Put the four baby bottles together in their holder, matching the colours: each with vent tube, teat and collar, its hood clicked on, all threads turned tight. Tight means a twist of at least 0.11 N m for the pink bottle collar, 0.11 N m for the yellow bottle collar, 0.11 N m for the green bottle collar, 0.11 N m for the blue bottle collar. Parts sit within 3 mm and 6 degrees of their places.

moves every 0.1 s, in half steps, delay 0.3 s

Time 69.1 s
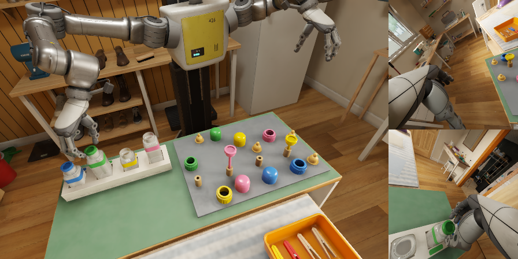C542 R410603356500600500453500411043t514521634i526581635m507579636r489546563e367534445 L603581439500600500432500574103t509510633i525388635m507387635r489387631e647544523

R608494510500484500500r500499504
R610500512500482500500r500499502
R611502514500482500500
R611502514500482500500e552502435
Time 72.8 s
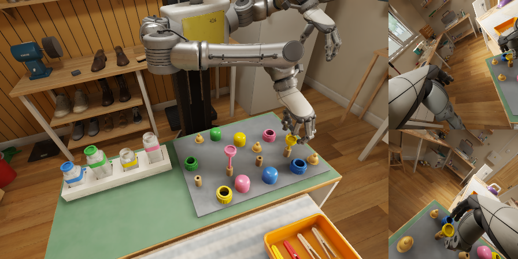C542 R570616370500600500541500409049t513518634i525584635m507583636r489544571e472552394 L603581439500600500432500574103t509510633i525388635m507387635r489387631e647544523

R494508501t500502500i500498500m499497500
R492518501t501505500i500495500m499494500
R494522501t501508500i500491500m500491500
R496522501t502510500i500490500m500494500
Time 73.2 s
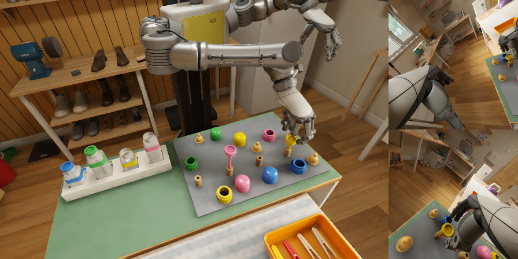C542 R570617370500600500541500409048t513518634i525584635m507583636r489544571e472552394 L603581439500600500433500574103t509510633i525388635m507387635r489387631e647544523

R498514502t501508500i500495500m500494500
Rt500503500i500495500m500495500
Rt500502499i500497499m500497499
R496500501t500508498i500495499m500496498r500500497
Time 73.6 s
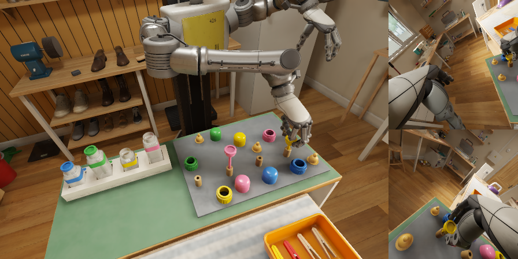C542 R569621370500600500541500409031t515527634i525574636m507575636r489544571e472554394 L603581439500600500432500574103t509510633i525388635m507387635r489387631e647544523

R496498501t501509498m500497498
R496486501t500509498r500500497
R496470503t501510498i499495499m500496499r500500497
R496448503t501509498i499494499r500500497
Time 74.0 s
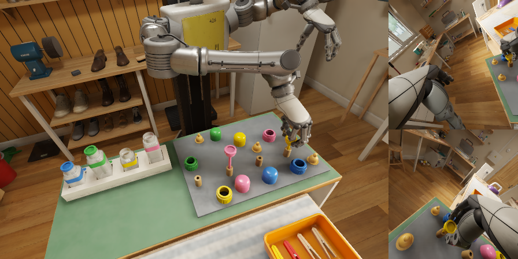C542 R569621370500600500541500409030t515527634i526573635m507572635r489544569e472555394 L603581439500600500432500574103t509510633i525388635m507387635r489387631e647544523

R492434501t500509498r500500497
R468434500500504500500
R439444498500508500500t501509498r500501497
R415456497500512500500t501510498r500501497
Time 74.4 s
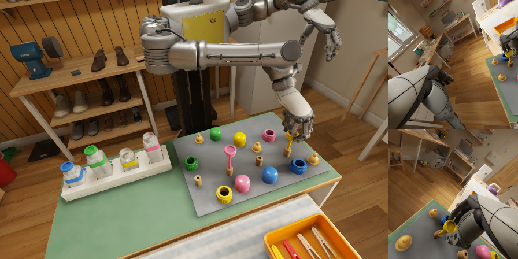C542 R569612370500600500541500409029t515528634i526573636m507572635r489544565e471549394 L603581439500600500433500574103t509510633i525388635m507387635r489387631e647544523

R400466495502516500500t501512497i499493498m500495498
R394472494502518500500t501513497i499492498m500494498r500501498
R393474496500518502500t501514497
R393476498500516502500t501514497r500502499
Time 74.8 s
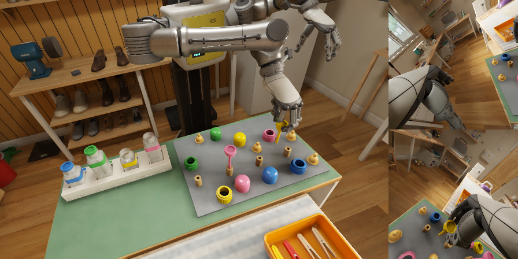C542 R556603370500600499534499406029t515528634i526573636m507572635r489545562e461544393 L603581439500600500433500574103t509510633i525388635m507387635r489387631e647544523

R393478496502516502500t501514497
R393478496502516502500t501513497
R393476496500518502500t501513497
R393476496500518500500t501513497
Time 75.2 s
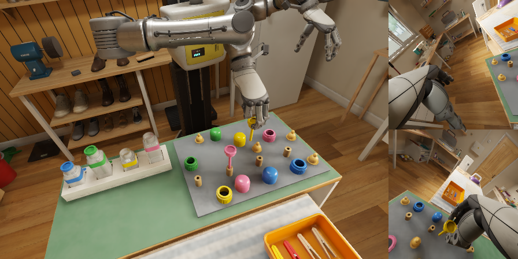C542 R530597368501600500521499402028t515528634i526573636m507572635r489547560e437538394 L603581439500600500433500574103t509510633i525388635m507387635r489387631e647544523

R393478496500516500500t501514497
R393478496502516502500t501514497
R393478496502518502500t501514497
R393478496500518502500t501513497
